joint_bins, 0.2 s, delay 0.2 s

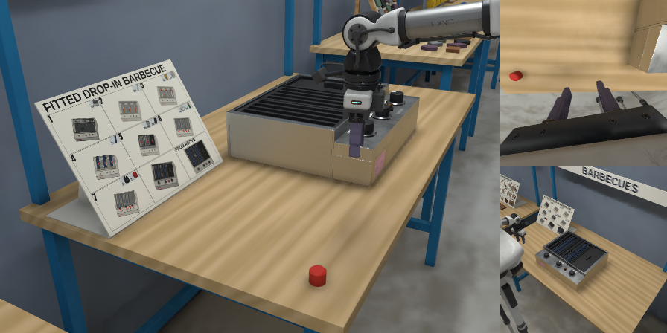R joints -104 101 98 107 82 79 -13, 542 379 166, 0 -1 -100, 21 -98 1, 47. Torso joints 670. Base. Camera 257 1268 543, 47 -78 -42, -86 -51 -2

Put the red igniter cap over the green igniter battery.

132 121 133 98 129 128 153 110 128 128 128 128
